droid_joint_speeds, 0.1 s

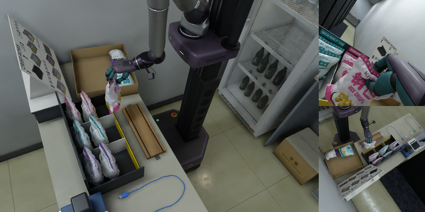R joints -21 49 1 134 35 -68 -2, 484 61 1083, 45 -14 -88, 87 -17 47, 6, tips 16 36 124, 21 56 125, 4 57 125, -13 53 122, -28 54 110. Torso joints 918. Base. Camera 683 838 1896, -32 -55 -77, -90 42 8

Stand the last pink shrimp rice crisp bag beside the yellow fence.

[0.39, 0.02, -0.27, -0.16, -1.28, 0.15, 0.14, 1.00, 0.000, 0.000, 0.000, 0.000, 0.000, 0.000, 0.000, 0.000, 0.000, 0.000, 0.000, 0.000, 0.000, 0.000, 0.000, 0.000, 0.000, 0.000, 0.00]
